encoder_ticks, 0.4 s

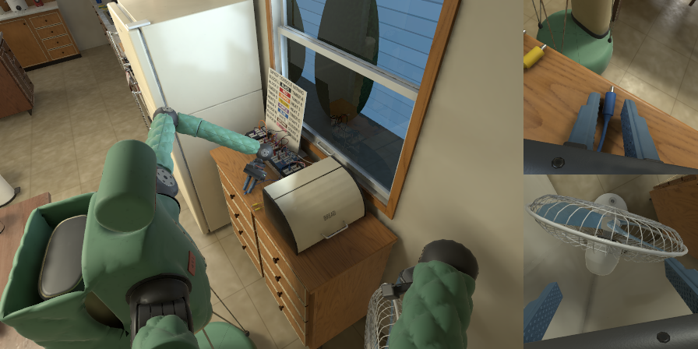R joints -18 125 26 117 122 -78 38, 621 -394 429, 0 0 -100, 0 100 0, 110. L joints 36 85 -63 112 113 -94 53, 430 518 19, -62 -36 -70, -51 86 1, 24. Torso joints 733. Base. Camera 280 -584 1142, 15 72 -68, 95 -29 -9
1838,3474,2347,3384,3432,1158,2480,110,2463,3014,1337,3318,3336,977,2652,24,733,0,0,2048

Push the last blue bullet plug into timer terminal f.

1838,3475,2347,3384,3432,1158,2480,110,2459,3014,1335,3320,3333,986,2648,0,733,0,0,2048
